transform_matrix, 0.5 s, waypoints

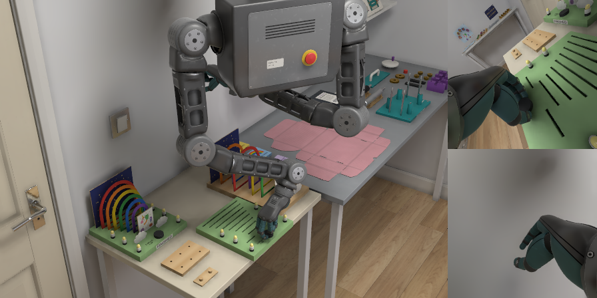R 377 131 403, 51 60 -61, 62 24 75, 11, tips 15 29 124, 15 65 126, 6 44 74, -10 40 66. L -61 45 37, 0 0 -100, 45 -90 0, 28, tips 15 -24 124, 24 -66 125, 7 -67 125, -10 -41 66. Base. Camera -1454 685 1244, 82 -29 -50, -35 -94 -3
right matrix: -0.600 0.615 0.512 0.377 0.761 0.240 0.603 0.131 0.248 0.751 -0.612 0.403; gripper: 0.011; thumb: 0.015 0.029 0.124; index: 0.015 0.065 0.126; middle: 0.006 0.044 0.074; ring: -0.010 0.040 0.066
left matrix: 0.895 0.446 -0.001 -0.061 0.446 -0.895 -0.002 0.045 -0.002 0.001 -1.000 0.037; gripper: 0.028; thumb: 0.015 -0.024 0.124; index: 0.024 -0.066 0.125; middle: 0.007 -0.067 0.125; ring: -0.010 -0.041 0.066
base: 0.000 0.000 0.000

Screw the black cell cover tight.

right ring: -0.010 0.041 0.065
left matrix: 0.956 0.293 -0.001 -0.061 0.293 -0.956 -0.002 0.045 -0.002 0.001 -1.000 0.037; gripper: 0.011; thumb: 0.016 -0.043 0.119; index: 0.023 -0.057 0.123; middle: 0.006 -0.057 0.121; ring: -0.010 -0.041 0.060
